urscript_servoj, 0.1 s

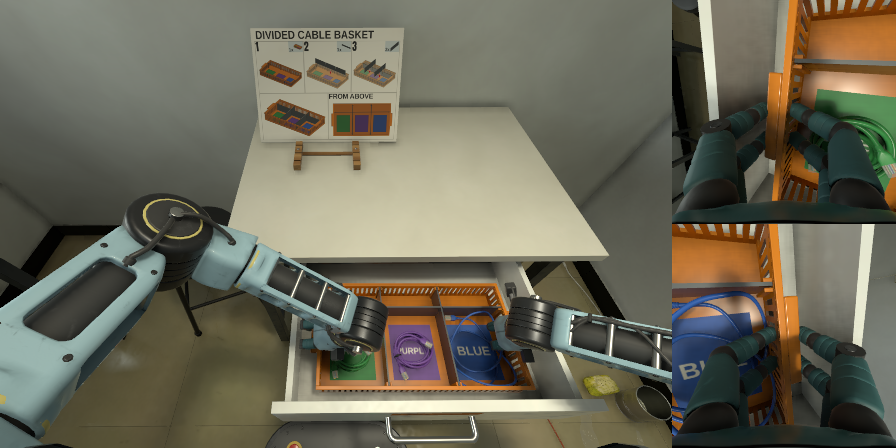R joints 39 76 -88 120 28 -71 158, 331 -389 666, 19 -37 -91, -8 -93 36, 17, tips 18 -14 130, 19 19 131, -19 18 131, -19 -14 130. L joints 75 -1 -124 94 -116 83 19, 333 36 665, 19 37 -91, 8 -93 -36, 16, tips 18 12 130, 19 -20 131, -19 -19 131, -19 12 131. Torso joints 632. Base. Head 0 52. Camera 129 -2 1325, 62 0 -79, 0 -100 0
servoj([0.6807, 1.3288, -1.5364, 2.0869, 0.4967, -1.2307, 2.7534]) # right
rq_move(217) # right
set_thumb([0.018, -0.014, 0.130]) # right
set_index([0.019, 0.019, 0.131]) # right
set_middle([-0.019, 0.018, 0.131]) # right
set_ring([-0.019, -0.014, 0.130]) # right
servoj([1.3023, -0.0169, -2.1662, 1.6343, -2.0185, 1.4480, 0.3387]) # left
rq_move(217) # left
set_thumb([0.018, 0.012, 0.130]) # left
set_index([0.019, -0.020, 0.131]) # left
set_middle([-0.019, -0.019, 0.131]) # left
set_ring([-0.019, 0.012, 0.131]) # left
set_torso([0.632])
set_base([0.000, 0.000, 0.0000])
set_head([-0.0009, 0.9023])

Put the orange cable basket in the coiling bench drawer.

servoj([0.6729, 1.3087, -1.5407, 2.0693, 0.4811, -1.2392, 2.7644]) # right
rq_move(251) # right
set_thumb([0.018, 0.004, 0.122]) # right
set_index([0.019, -0.013, 0.113]) # right
set_middle([-0.019, -0.014, 0.113]) # right
set_ring([-0.019, 0.013, 0.115]) # right
servoj([1.2874, -0.0347, -2.1737, 1.6047, -2.0182, 1.4529, 0.3370]) # left
rq_move(251) # left
set_thumb([0.019, -0.005, 0.122]) # left
set_index([0.019, 0.013, 0.113]) # left
set_middle([-0.019, 0.013, 0.114]) # left
set_ring([-0.019, -0.017, 0.115]) # left
set_head([-0.0022, 0.9027])
